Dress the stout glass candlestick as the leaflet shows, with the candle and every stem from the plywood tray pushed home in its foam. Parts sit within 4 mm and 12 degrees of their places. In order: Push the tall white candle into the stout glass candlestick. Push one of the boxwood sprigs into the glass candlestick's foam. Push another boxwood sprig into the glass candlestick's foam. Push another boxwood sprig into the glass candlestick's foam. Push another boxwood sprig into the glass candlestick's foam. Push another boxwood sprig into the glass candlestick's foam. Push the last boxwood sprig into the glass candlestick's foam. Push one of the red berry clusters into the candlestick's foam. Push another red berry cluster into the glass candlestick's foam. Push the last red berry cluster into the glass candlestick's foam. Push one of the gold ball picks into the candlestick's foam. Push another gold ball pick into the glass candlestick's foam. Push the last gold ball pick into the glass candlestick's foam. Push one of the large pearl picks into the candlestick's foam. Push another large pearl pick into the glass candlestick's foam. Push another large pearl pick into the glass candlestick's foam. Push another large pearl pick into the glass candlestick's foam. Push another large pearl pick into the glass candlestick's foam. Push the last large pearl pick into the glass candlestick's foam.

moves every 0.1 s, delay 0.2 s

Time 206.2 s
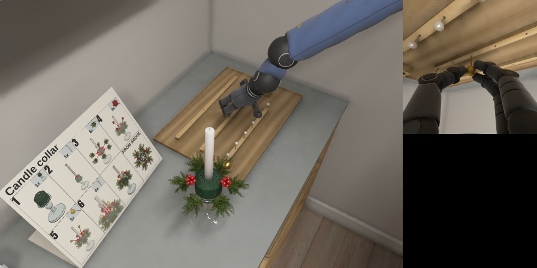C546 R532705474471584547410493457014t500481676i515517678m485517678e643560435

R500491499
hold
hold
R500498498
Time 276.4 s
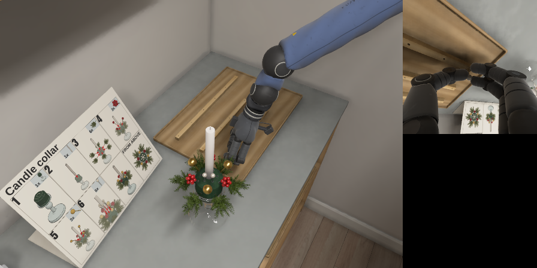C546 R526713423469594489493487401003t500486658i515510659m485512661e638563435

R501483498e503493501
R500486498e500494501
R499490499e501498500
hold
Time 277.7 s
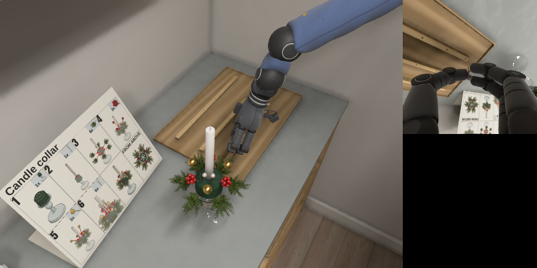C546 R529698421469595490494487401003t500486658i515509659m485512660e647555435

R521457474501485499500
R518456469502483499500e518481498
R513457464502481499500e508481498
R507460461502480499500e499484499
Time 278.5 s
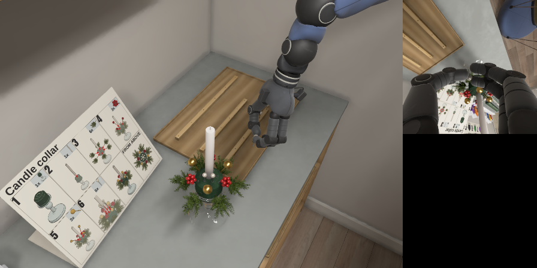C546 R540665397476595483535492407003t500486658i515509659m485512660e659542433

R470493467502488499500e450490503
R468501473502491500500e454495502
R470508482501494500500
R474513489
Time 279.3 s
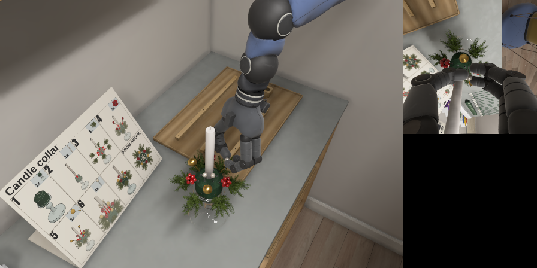C546 R518664377482597482559496419003t500486658i515509659m485512660e624539435

hold
hold
R500500499
R499501499500500501500
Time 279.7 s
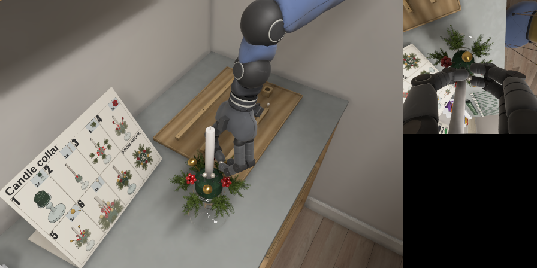C546 R516666377482597482559496419003t500486658i515509659m485512660e621540435

R499501498
R499501498501499501500
R499501498
R499501497
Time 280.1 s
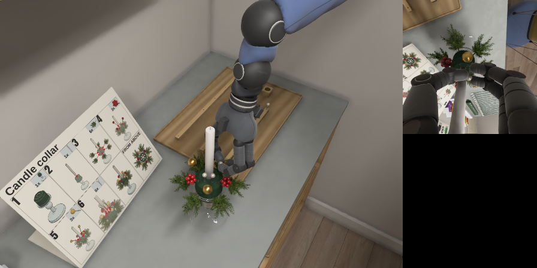C546 R515667377481597482559496419003t500486658i515509659m485512660e622540435

R499501497
R499501497
R499501497
R499501497
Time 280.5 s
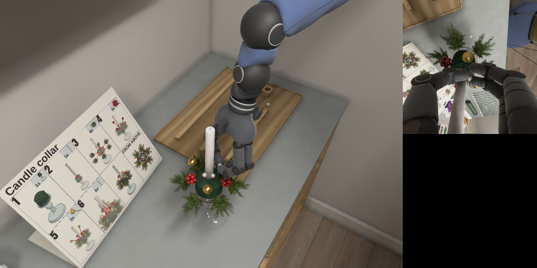C546 R515668377481597483560497420003t500486658i515509659m485512660e621541435

R499501498
R500501499
R501501499
R501502499
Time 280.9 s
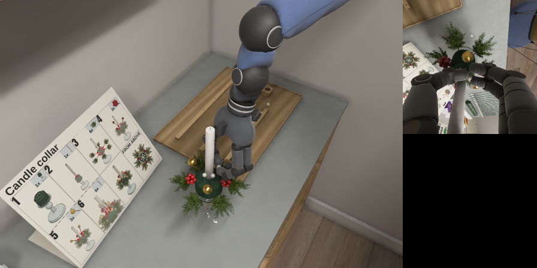C546 R514669377481597483560497420003t500486658i515509659m485512660e620542435

hold
hold
Rt500501499
hold
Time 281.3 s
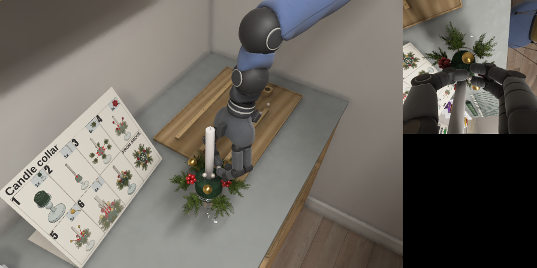C546 R514670377481597483560497420003t500486658i515509659m485512660e620542435

Rt500501500m500497499
Rt500501500m500499500
Rt500499500i500501500m500501500
Rt500498500i500502500m500502500
Rt500496500i500504500m500504500
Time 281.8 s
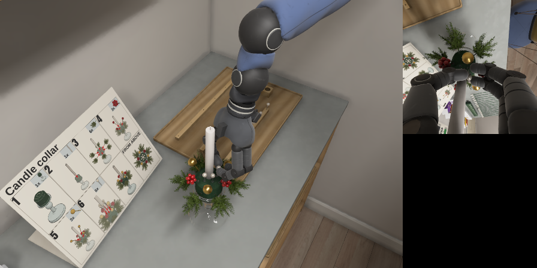C546 R514670377481597483560497420003t500485659i515509659m485512661e620542435

Rt500496500i500505500m500505500
Ri500507500
Rm500502499
hold
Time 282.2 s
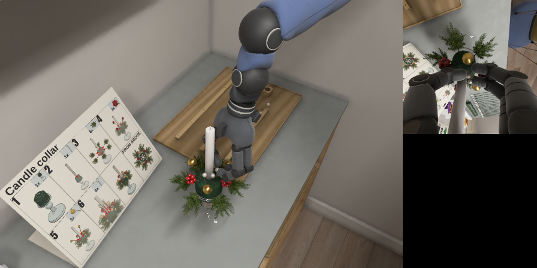C546 R515670377481597483560497420010t500482659i515513660m485516661e620542435

hold
hold
hold
R500497499501503500500
R500494500502506499500e499496500
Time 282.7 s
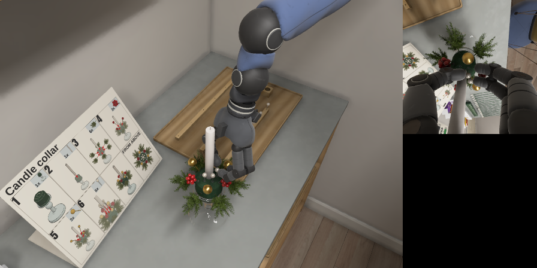C546 R515670377481597483560497420015t500480659i515518660m485518660e620542435

R501491501504511499500e496492499
R501490503506516499500
R502493505508519498500
R501496505508520498500
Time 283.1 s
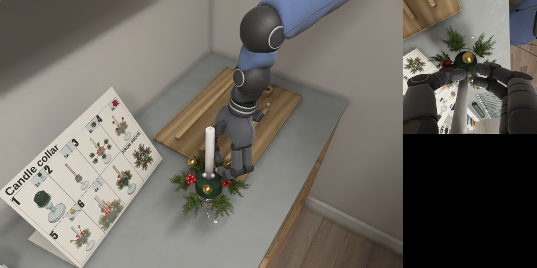C546 R515668378480597489549500413015t500480659i515518660m485518660e619540435

R500500504506515498500
R501502503504509499500
R501504501503504499500
R501504500
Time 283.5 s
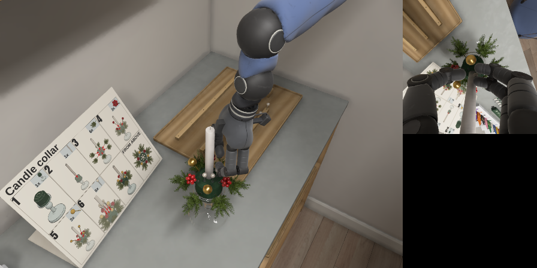C546 R515667381481598503527508404015t500480659i515518660m485518660e613539434

R500503499
R501501498
Rm500501501
hold
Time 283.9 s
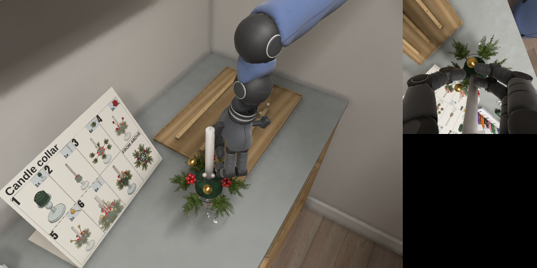C546 R515669382482598505525509404015t500480659i515518660m485517659e611539434

R500500499m500502502
hold
R500499499
R501492499
R503484500m500502502e508491501
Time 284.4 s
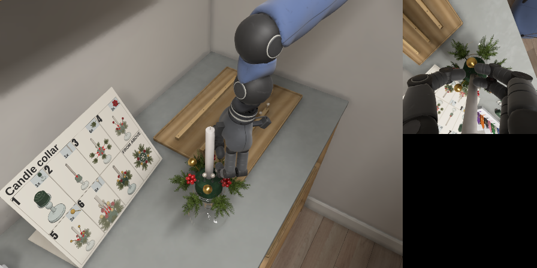C546 R515669381482598505525509404015t500480659i515518660m485517659e611539434

R508484505500500500500e516491502
R515490513499500499500m500500499e528496504
R522501526497499498500m500499499e540504505
R526510538495498497500e547507505
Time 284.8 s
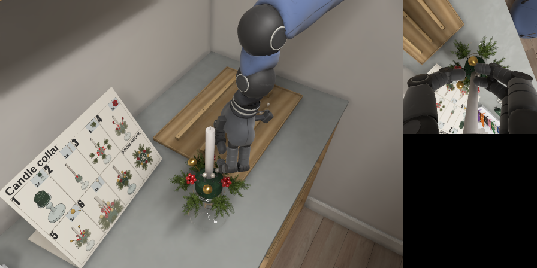C546 R517664383482598505525509404016t500480659i515518660m485519661e614536434

R528518547492497497500
R528523551491496497500
R527526553490495498500
R525526553490494501500e535512499
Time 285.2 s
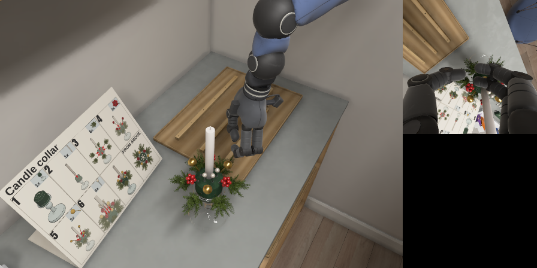C546 R528668398485599497528501404016t500480659i515518660m485518660e632539435

R524528553492494503500
R522528553494495505500
R522530553496495506500
R520530553499496507500e512514500
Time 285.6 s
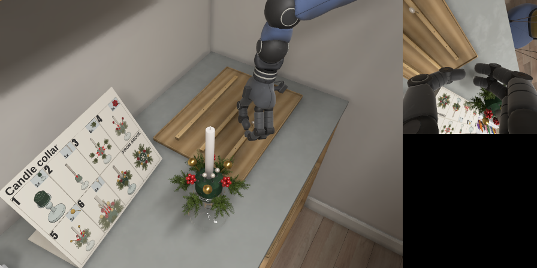C546 R539681420486597481536487408016t500480659i515518660m485518660e647545435

R517528548500497506500e504510499
R514525543
R512525541
R512525540502500501500
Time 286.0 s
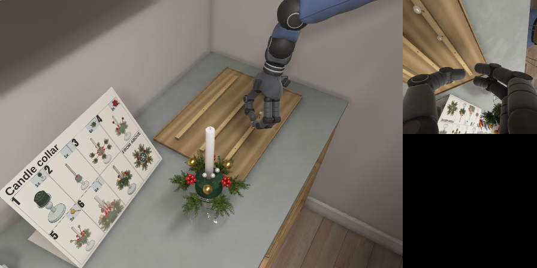C546 R548694443479595475543486411016t500480659i515518660m485518660e653550434

R510520533
R507513522e493518500
R503505510
R502500502
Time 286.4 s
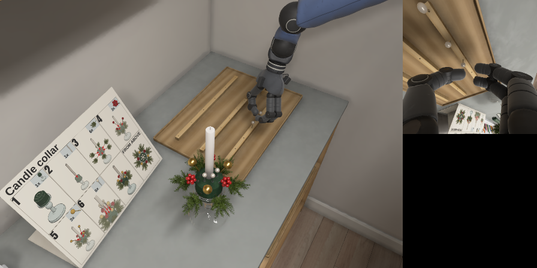C546 R553705460478594475544487411016t500480659i515518660m485518660e649555435

hold
hold
hold
hold
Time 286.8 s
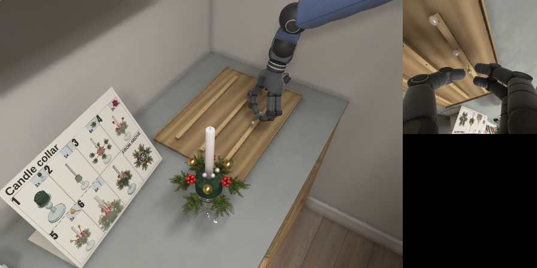C546 R554706463478595476544487411016t500480659i515518660m485518660e649558434

R499502498
R497505497499500499500
R495510495
R495513495
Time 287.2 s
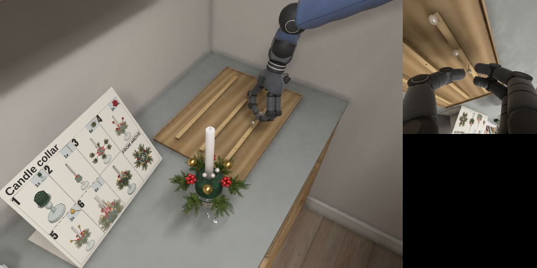C546 R554707463478595476544487411016t500480659i515518660m485518660e648558434

R496513495
R497510495500500500500
R499506496
R499502498
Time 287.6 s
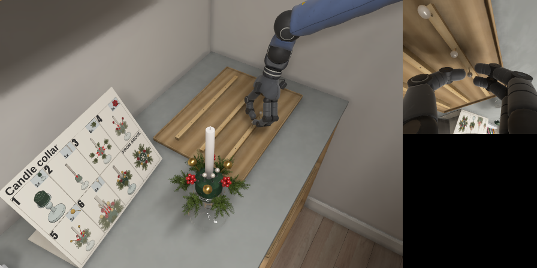C546 R552713461479595475544486411016t500480659i515518660m485518660e643562434

R500500498
hold
hold
hold
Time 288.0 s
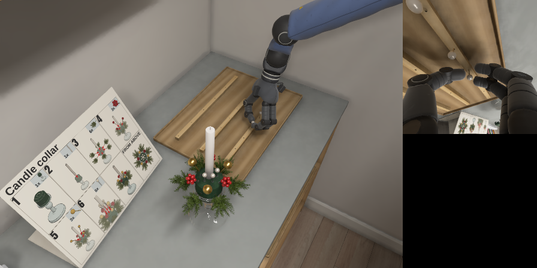C546 R551715461479594475544486411016t500480659i515518660m485518660e643562434

Rt500505500i500496501m500495500
hold
Rt500505500i500495500m500495500
Rt500504500i500495500m500495500
Rt500499500i500495500m500499500
